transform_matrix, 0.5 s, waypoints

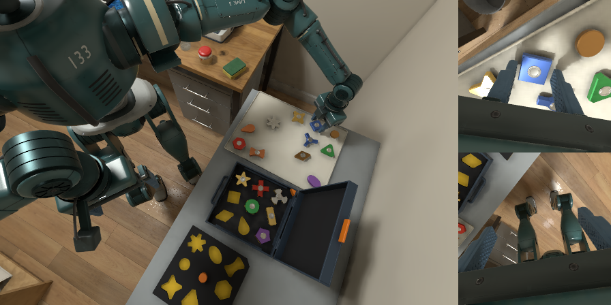R 352 9 293, 0 0 -100, 0 -100 0, 110. L 329 651 28, 0 0 -100, 99 -15 0, 46. Base. Camera 517 155 731, -32 18 -93, 47 88 1
right matrix: 1.000 -0.001 0.000 0.352 -0.001 -1.000 0.001 0.009 0.000 -0.001 -1.000 0.293; gripper: 0.110
left matrix: 0.148 0.989 0.001 0.329 0.989 -0.148 -0.003 0.651 -0.003 0.002 -1.000 0.028; gripper: 0.046
base: 0.000 0.000 0.000

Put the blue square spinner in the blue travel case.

right matrix: 1.000 -0.001 0.000 0.353 -0.001 -1.000 0.001 0.009 0.000 -0.001 -1.000 0.292
left matrix: 0.158 0.987 0.002 0.328 0.987 -0.158 0.003 0.651 0.003 0.002 -1.000 0.021; gripper: 0.006
